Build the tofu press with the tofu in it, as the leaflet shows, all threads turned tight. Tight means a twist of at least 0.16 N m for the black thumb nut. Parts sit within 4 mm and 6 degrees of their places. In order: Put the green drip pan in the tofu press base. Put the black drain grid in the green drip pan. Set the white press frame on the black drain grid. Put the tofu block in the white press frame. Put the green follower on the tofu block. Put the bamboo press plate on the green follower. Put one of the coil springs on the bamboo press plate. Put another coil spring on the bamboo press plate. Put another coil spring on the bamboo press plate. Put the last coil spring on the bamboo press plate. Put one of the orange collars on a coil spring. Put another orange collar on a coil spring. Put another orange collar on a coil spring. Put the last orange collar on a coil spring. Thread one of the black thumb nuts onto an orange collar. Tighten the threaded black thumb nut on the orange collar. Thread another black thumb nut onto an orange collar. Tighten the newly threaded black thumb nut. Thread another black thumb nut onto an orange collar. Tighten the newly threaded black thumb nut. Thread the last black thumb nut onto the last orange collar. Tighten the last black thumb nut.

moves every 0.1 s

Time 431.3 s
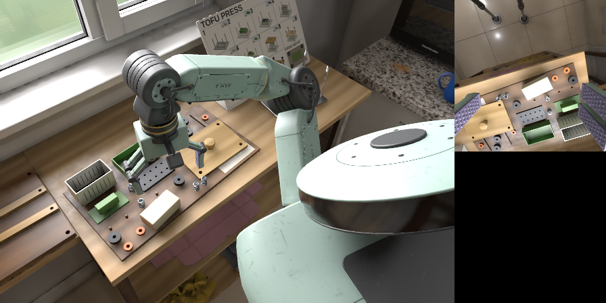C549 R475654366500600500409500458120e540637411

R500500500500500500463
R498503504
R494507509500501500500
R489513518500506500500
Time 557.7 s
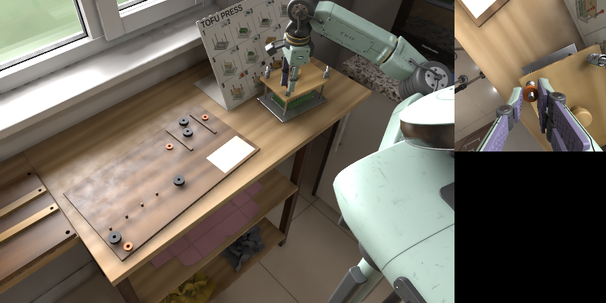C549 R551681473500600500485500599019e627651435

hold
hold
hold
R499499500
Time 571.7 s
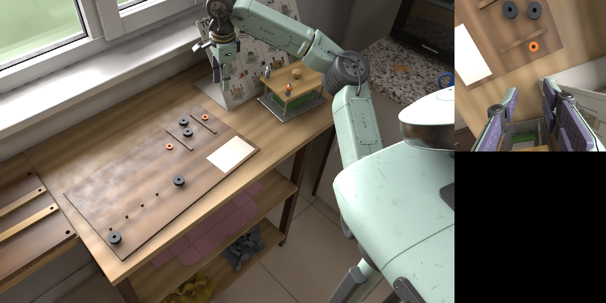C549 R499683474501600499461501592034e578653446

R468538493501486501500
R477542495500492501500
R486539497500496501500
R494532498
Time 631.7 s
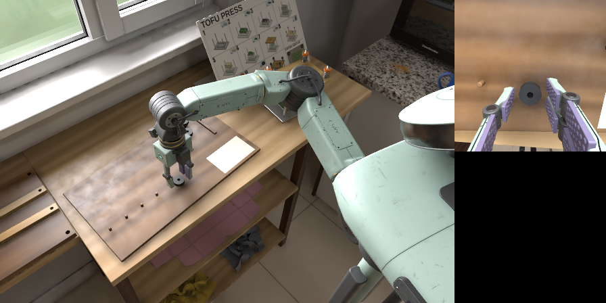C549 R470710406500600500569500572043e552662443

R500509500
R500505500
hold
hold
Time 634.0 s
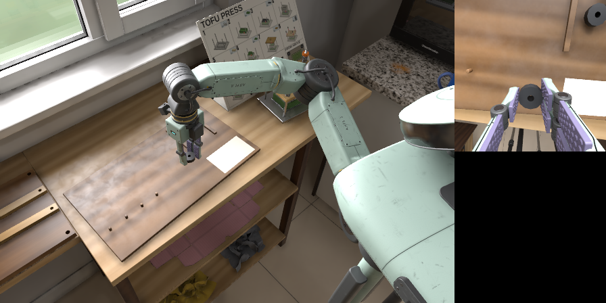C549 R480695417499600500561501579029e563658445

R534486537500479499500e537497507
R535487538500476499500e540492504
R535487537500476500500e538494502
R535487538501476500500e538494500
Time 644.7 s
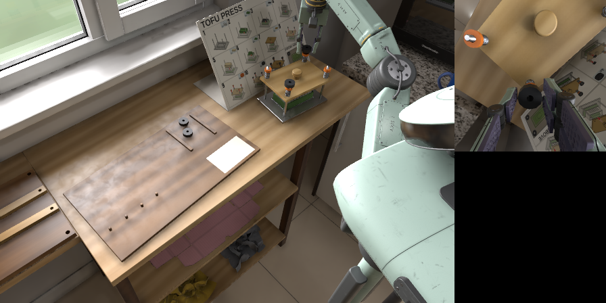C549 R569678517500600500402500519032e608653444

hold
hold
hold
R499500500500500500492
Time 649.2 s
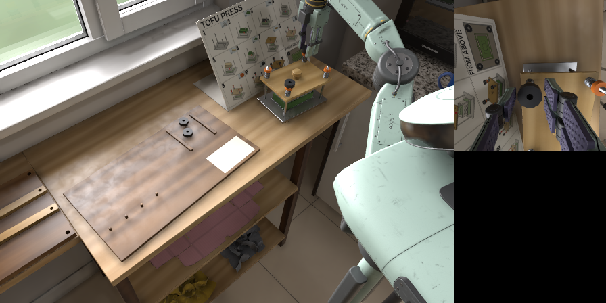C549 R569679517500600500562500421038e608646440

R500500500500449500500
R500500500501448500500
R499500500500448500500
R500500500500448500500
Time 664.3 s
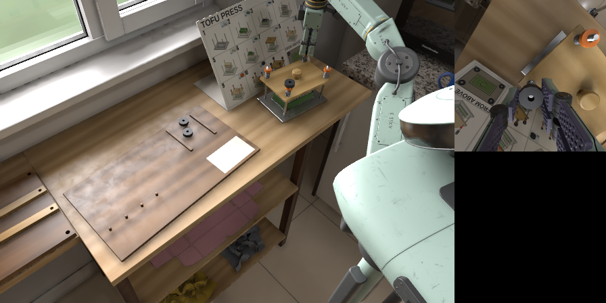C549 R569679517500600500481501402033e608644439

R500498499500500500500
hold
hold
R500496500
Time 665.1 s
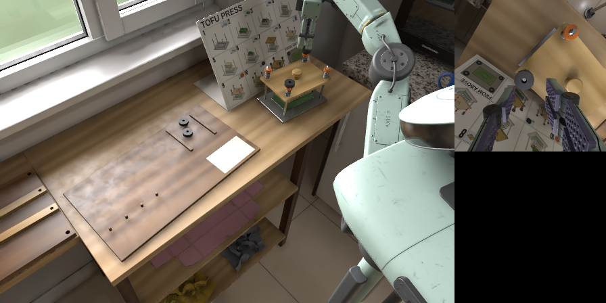C549 R565668514500600501481501402043e603641439

R464482476500493500500
R457494472500488500500e498495497
R457504471500484500500
R456509471499480500500
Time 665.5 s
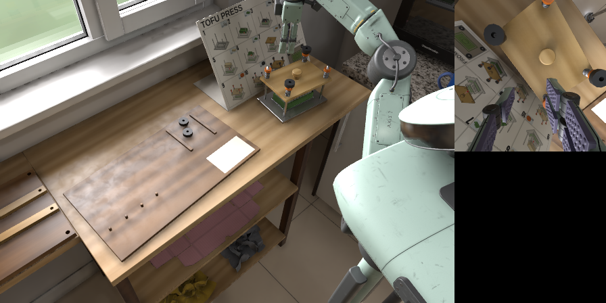C549 R547667502500600501501501400043e602638437

R456511471499479500500e496510508
R456513471499480501500e494513510
R456514472499479501500e490509507
R456512472500479500500e485506506
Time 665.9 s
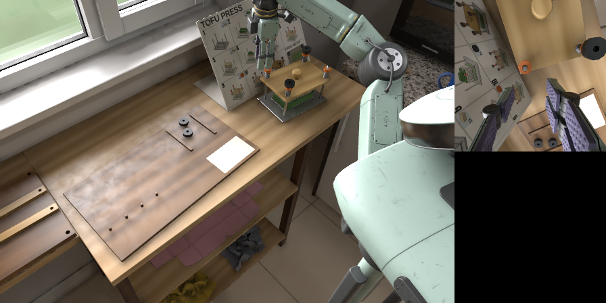C549 R530672490500600500529500404043e598641440

R457512471500480500500e483506506
R457513472499480501500
R457513472499479501500
R457512471500479500500
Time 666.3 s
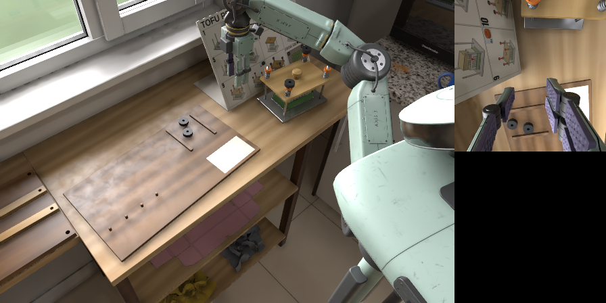C549 R508678476500600500561500421043e589644442

R458512472500480500500
R457513472499480501500
R456514472499479501500
R458516473500480500500
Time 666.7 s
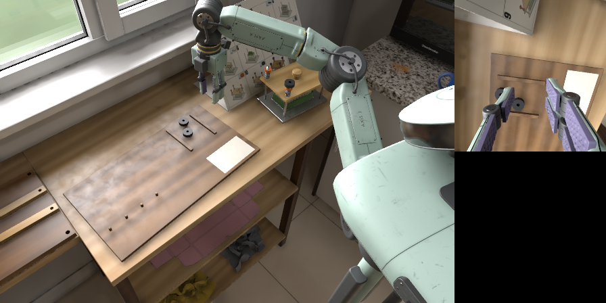C549 R489684463500600499583500444043e576647443

R460520473500480500500
R465526477500483501500
R471533481500488501500
R481533487500494500500
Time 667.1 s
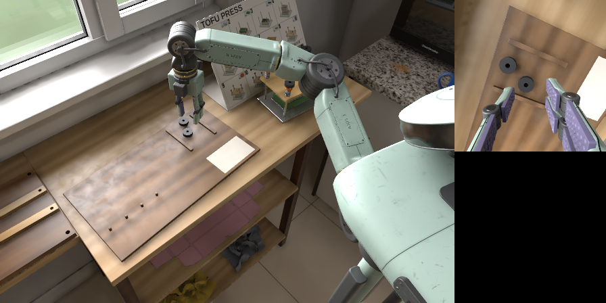C549 R475696453500600500593500463043e564652443

R490528493500497500500
R496519498500499501500
R500508500
hold
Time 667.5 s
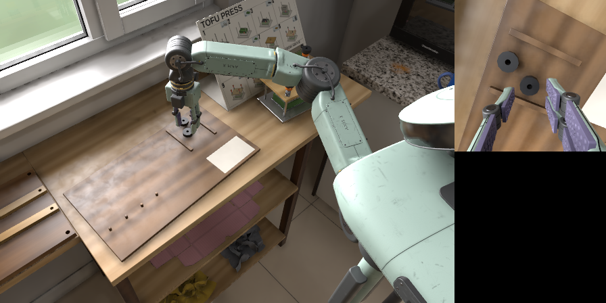C549 R473703452500600500594500465043e562656444

hold
hold
R500505501500501500500
R499510501
R499515501
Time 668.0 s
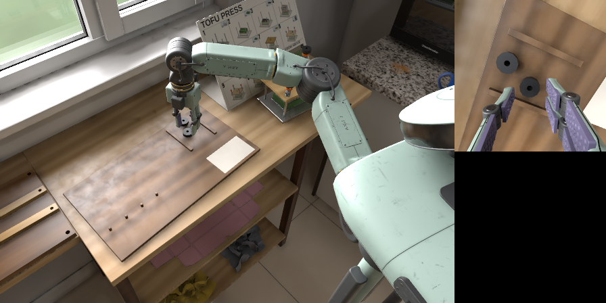C549 R473704452500600500593500464043e562657445

R500517500
R500515500
R500511500
hold
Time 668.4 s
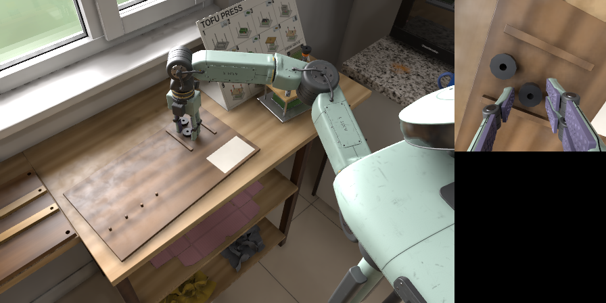C549 R473711452500600500593500464043e563660446

hold
R500500500501500500480
hold
hold
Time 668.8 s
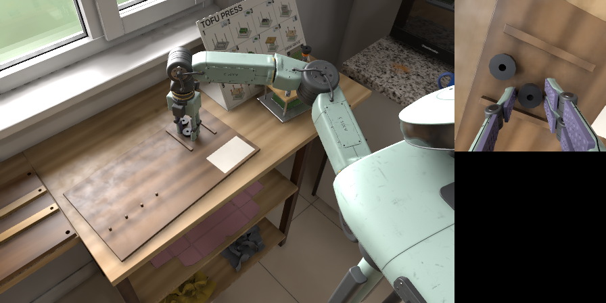C549 R473712452500600500593500464036e563660446

hold
hold
hold
R500500500500500500492
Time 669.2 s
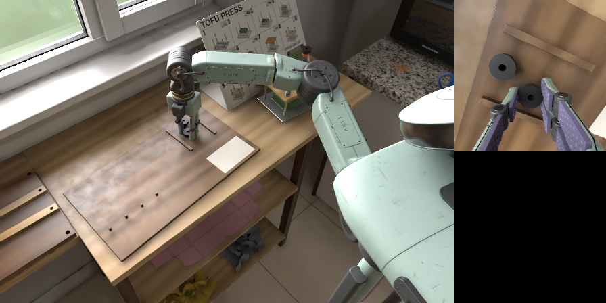C549 R473712452500600500593500464029e563660446

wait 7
R500501500
hold
hold
R500492501
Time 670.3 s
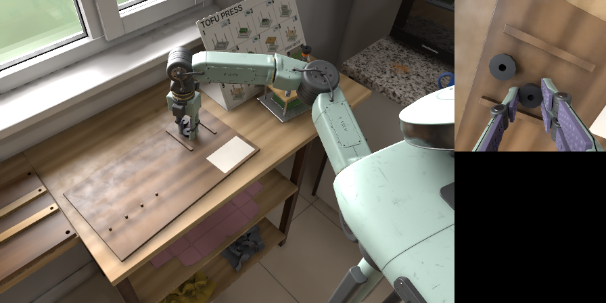C549 R473712452500600501593500464029e563660446

R502482501
R506470502
R513462504500499500500
R522459508499495500500
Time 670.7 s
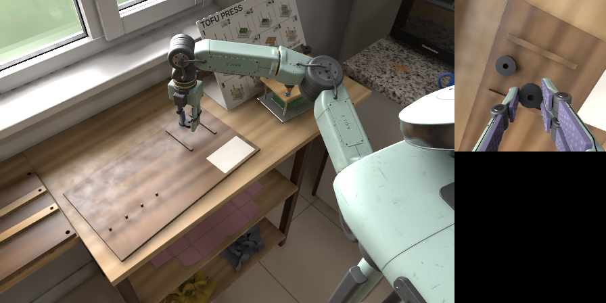C549 R476700453500600501594500465029e565654444

R531460512499489500500e523488500
R534468513500479500500e526494502
R535476513500469500500
R534482513500465499500
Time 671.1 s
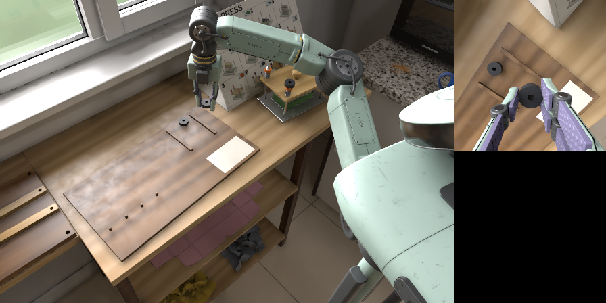C549 R490685459499600500600501495029e576651445

R533485513500464499500
R533488513500464499500
R534489513500464499500
R535490513500464500500
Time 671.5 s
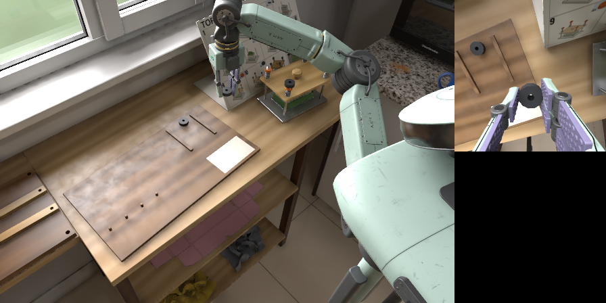C549 R505679465499600500588501548029e587652446

R535491513500465500500e526501499
R535492513500464499500e527496495
R535491513500464499500e525497495
R535491513500464500500e526494493
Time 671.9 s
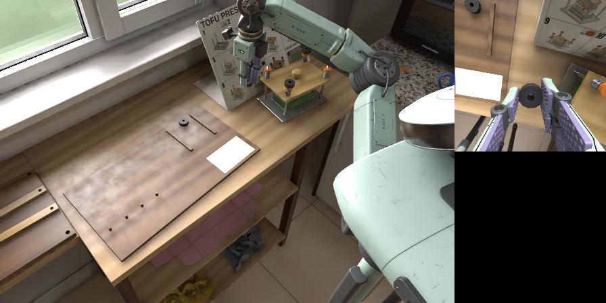C549 R521675471499600500550500586029e599652445

R535492513500464500500e524496493
R535491513500464499500e523496492
R535491514500464499500e522495491
R535491513500464500500e520499493
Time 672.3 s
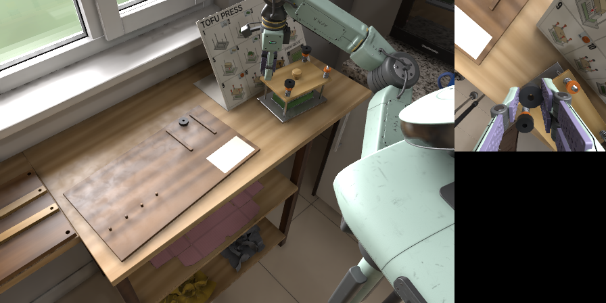C549 R536671477500600500498500600029e609649442

R535491513500464500500e519500493
R535491514500464500500e519495490
R534491513500465499500e517491488
R535492513501464499500e517491488
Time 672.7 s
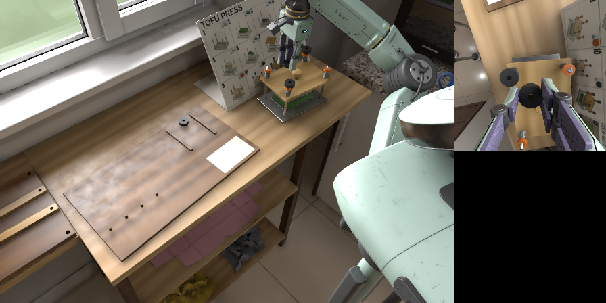C549 R551668483499600499447500585029e618648438

R535492513501464500500e516491488
R535492513500464500500e514492488
R535494513500464500500e512494489
R537497514500463500500e513497490
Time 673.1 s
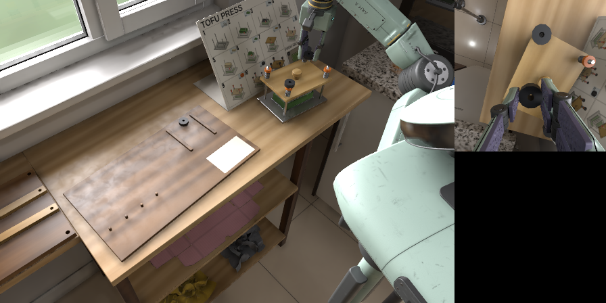C549 R567664489499600500410499544029e624645433

R538503514500466499500e514501492
R535515513501474499500e517509495
R530525511501482500500e520516497
R518526507500491500500
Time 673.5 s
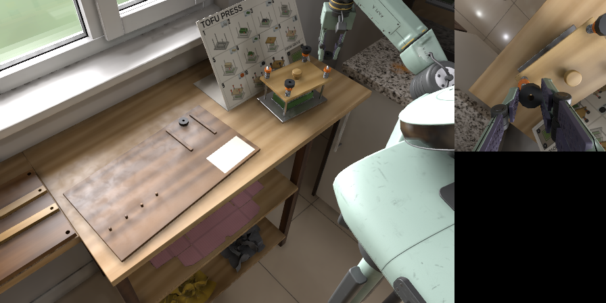C549 R582670495499600500400499505029e632648430

R507522503
R501512500
R501503500
R500500500
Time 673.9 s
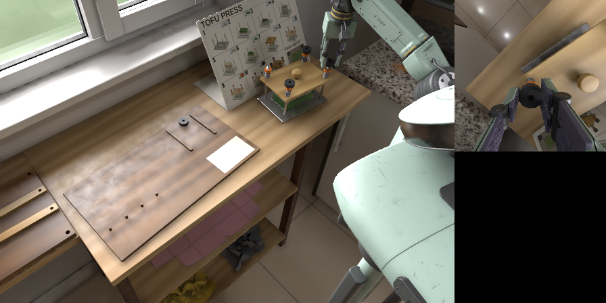C549 R584676495500600500400500503029e635652430

hold
hold
R500501501500499500500
R499502501
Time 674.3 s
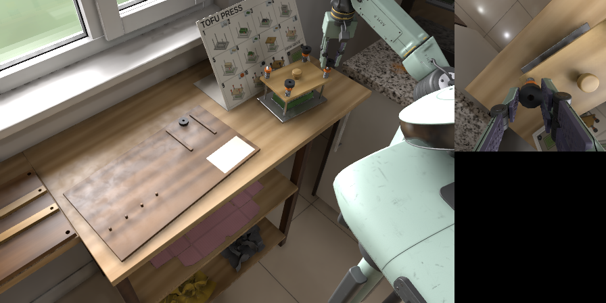C549 R584676496500600500400500502029e635652430

R499504501
R500505500
R500500500
hold
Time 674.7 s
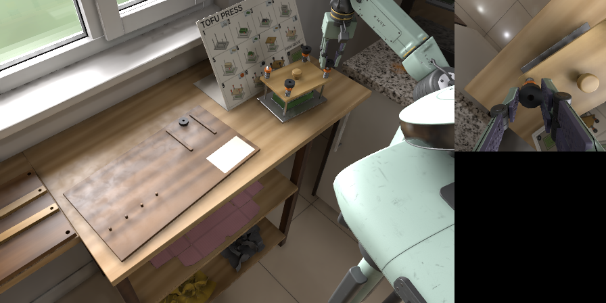C549 R584677496500600500400500502029e635652431

hold
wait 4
R501501500
R501502500501500499500
R501504500
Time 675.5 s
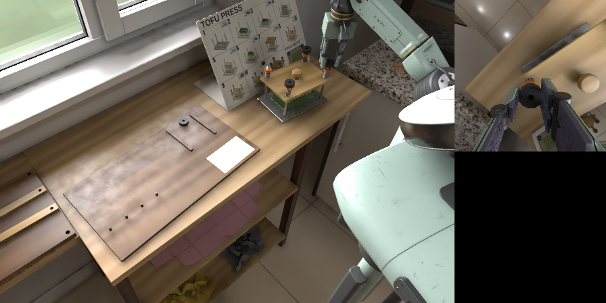C549 R584677496500600500400500502029e635652430

R500506500
R500506500
R500503501
hold
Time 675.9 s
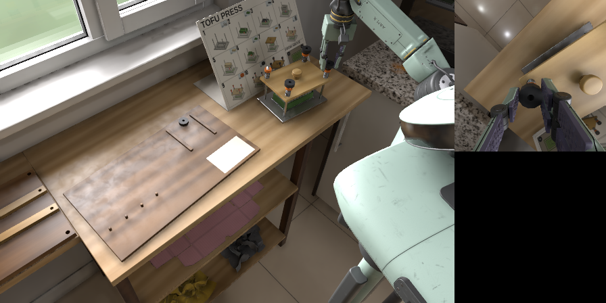C549 R584678495500600500400500502029e635653430

hold
R500503501500513500504
R500503501500528500500
R500503501500539500500
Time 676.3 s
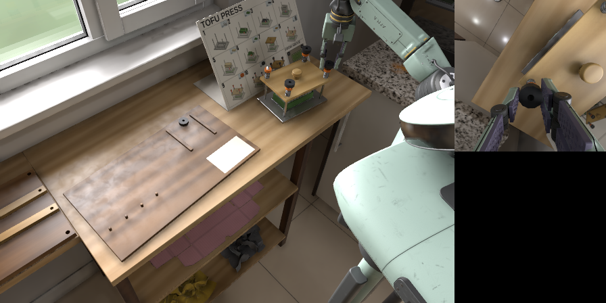C549 R584678495500600500404500529029e635652430

R500503501500548500500
R500503501500552500500
R500503501500552500500
R500503501500553500500
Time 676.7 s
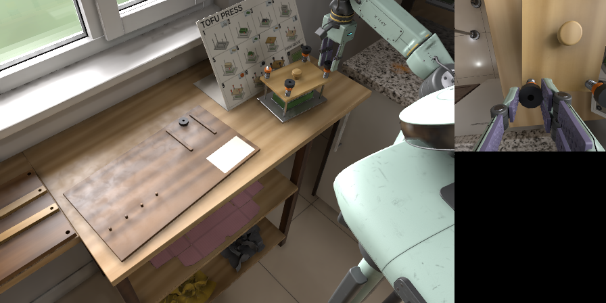C549 R584678495500600500443500582029e635648428

R500503502500553500500
R500503502501552500500
R500503502501553500500e500496497
R501503502500553500500
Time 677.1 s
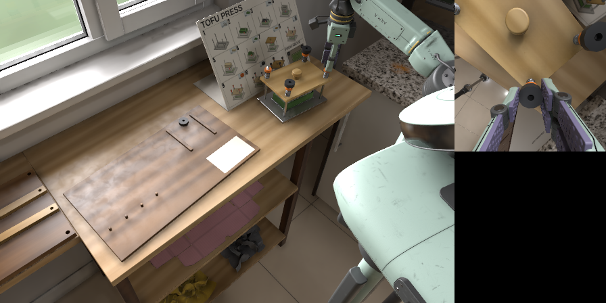C549 R584678495500600500528500596029e634644426

R501503502500551500500e501503501
R501503502501538500500
R501503502500525500500
R501503502500519499500
